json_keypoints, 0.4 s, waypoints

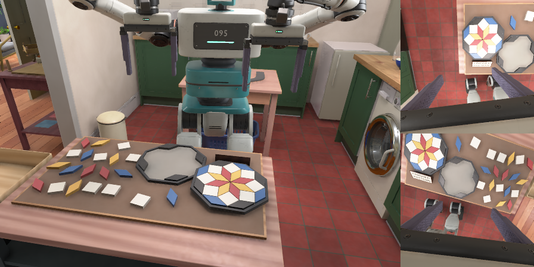R 381 -221 309, 0 0 -100, 0 -100 0, 128. L 470 129 295, 0 0 -100, 0 -100 0, 128. Base. Camera 1221 -49 545, -88 -2 -48, -3 100 1
{"right": {"points": [381.6, -220.4, 428.7, 381.3, -146.5, 308.6, 381.3, -294.5, 308.7]}, "left": {"points": [469.6, 129.5, 414.7, 469.7, 55.4, 294.8, 469.7, 203.4, 294.6]}, "base": [0.0, 0.0, 0.000]}

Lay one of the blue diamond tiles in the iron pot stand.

{"right": {"points": [380.6, -221.4, 428.7, 380.5, -147.3, 308.8, 380.6, -295.3, 308.7]}, "left": {"points": [469.0, 129.0, 415.1, 469.2, 55.0, 295.1, 469.1, 203.0, 295.2]}, "base": [24.8, 1.2, 0.124]}
